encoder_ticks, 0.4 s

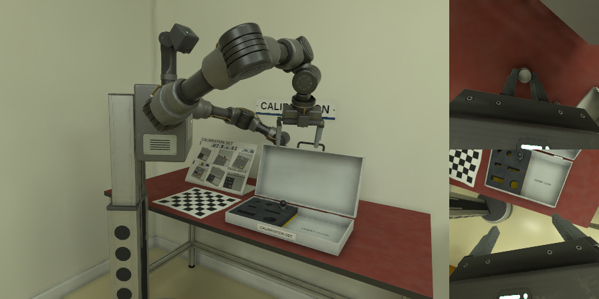R joints 127 48 -109 107 -72 34 70, 499 -275 401, 3 34 -94, 100 -9 0, 110. L joints 79 33 -108 62 -60 20 18, 586 306 41, -7 -30 -95, -97 24 0, 26. Torso joints 801. Base. Camera 231 -1227 553, 4 98 -19, 100 -3 3
3489,2596,805,3263,1233,2436,2839,110,2947,2429,825,2753,1370,2271,2251,26,801,0,0,2048

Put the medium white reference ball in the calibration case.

3489,2597,805,3263,1233,2436,2839,110,3027,2451,831,2818,1308,2277,2225,17,801,0,0,2048
